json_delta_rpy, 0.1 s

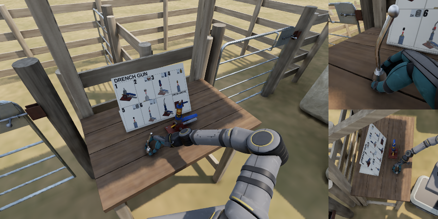R 477 155 17, -29 65 -70, 91 41 0, 26, tips 13 19 105, 17 57 106, 4 58 105. Base. Camera 22 146 710, 72 -11 -68, -15 -99 0

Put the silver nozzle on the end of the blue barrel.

{"arm": {"position": {"x": -0.1, "y": -0.7, "z": 1.9}, "grip": 0.15, "index": {"index_x": -1.0, "index_y": 0.3, "index_z": 0.2}, "middle": {"middle_x": 0.0, "middle_y": 1.0, "middle_z": 0.1}}}
